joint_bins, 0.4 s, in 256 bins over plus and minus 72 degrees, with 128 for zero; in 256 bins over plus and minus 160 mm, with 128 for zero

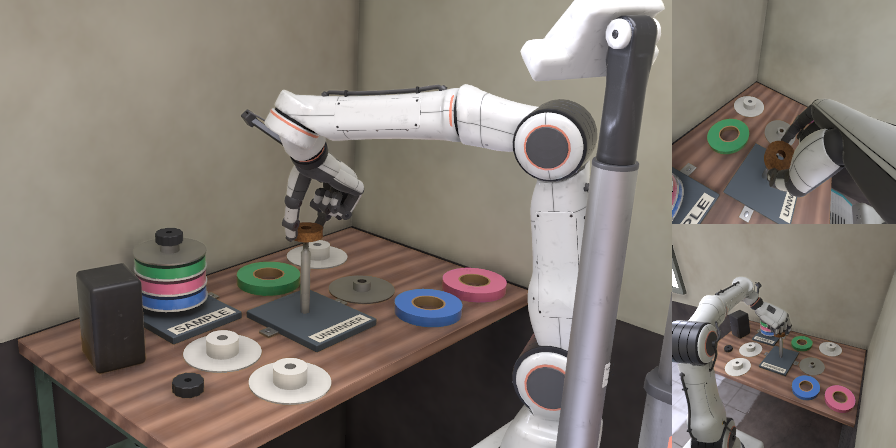R joints -18 1 98 -69 95 88, 596 17 196, 28 2 -96, 7 -100 0, 35, tips 22 28 176, 22 104 178, 9 64 89, -14 61 79, -31 60 72. Torso joints 320. Base. Camera -502 1082 757, 65 -68 -34, -71 -70 2

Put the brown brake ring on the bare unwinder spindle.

129 129 129 129 125 130 36 128 128 128 128 128 128 128 128 128 128 128 128 128 128 128 128 128 128 128
